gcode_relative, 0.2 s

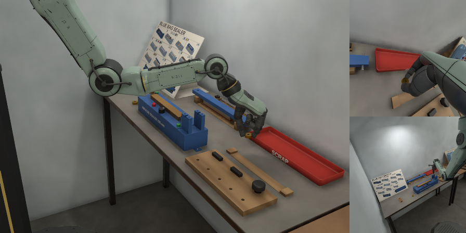R 620 -377 76, 1 0 -100, 69 -72 1, 8, tips 20 36 149, 21 73 150, 8 54 77, -13 50 68. Base. Camera -225 -1154 671, 51 74 -43, 83 -56 2

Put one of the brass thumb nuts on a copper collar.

G91 G1 X-18.1 Y30.7 Z25.2 A-0.2 B-0.2 C6.5 S0.0
